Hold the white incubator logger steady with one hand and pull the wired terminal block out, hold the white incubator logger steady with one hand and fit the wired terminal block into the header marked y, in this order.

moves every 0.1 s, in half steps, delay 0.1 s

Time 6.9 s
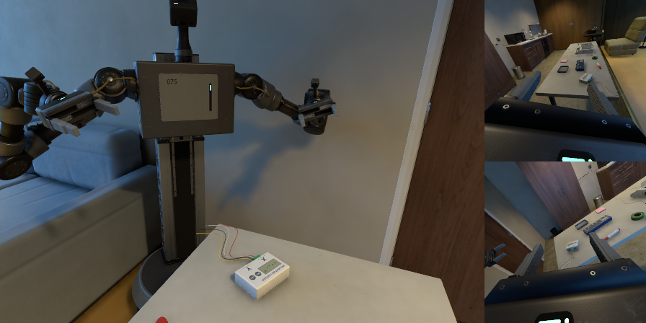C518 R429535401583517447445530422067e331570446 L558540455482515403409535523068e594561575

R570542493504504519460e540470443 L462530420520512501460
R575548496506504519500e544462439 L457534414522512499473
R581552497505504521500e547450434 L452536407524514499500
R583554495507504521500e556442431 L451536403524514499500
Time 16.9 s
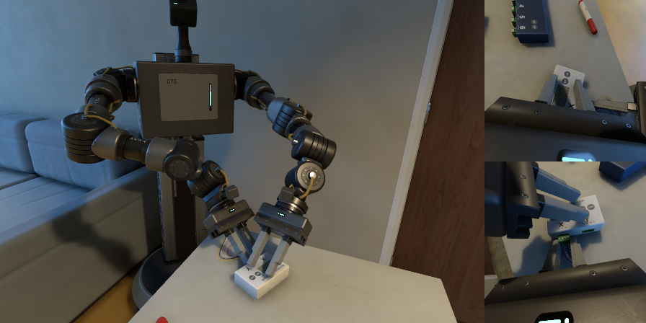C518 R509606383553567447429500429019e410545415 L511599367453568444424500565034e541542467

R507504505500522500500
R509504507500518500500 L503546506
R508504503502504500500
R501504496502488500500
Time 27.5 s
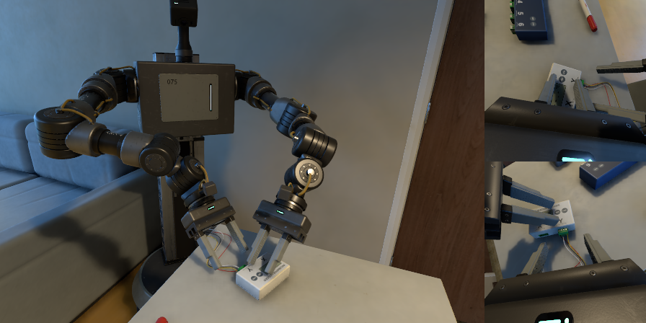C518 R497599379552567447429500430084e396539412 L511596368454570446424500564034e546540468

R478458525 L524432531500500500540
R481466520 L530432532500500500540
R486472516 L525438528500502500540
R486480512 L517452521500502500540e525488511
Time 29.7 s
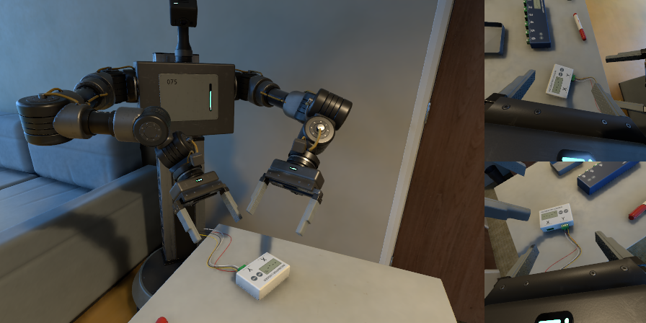C518 R491588386552567447429500429110e392534411 L518577376454571446424500565109e559535474

hold
hold
hold
hold
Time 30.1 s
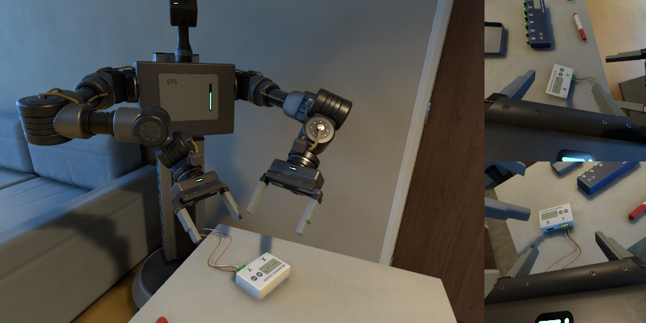C518 R491588386552567447429500429110e392534411 L518577376454571446424500565109e559535474

done
